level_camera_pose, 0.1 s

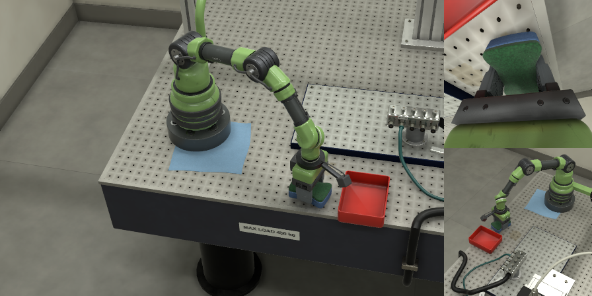R 111 1322 1211, 0 100 0, -52 0 -85, 52. Camera 1343, -6 69 72, 100 8 0
R528830553500600500448500415052

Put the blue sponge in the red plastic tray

R532831553500600500448500415049
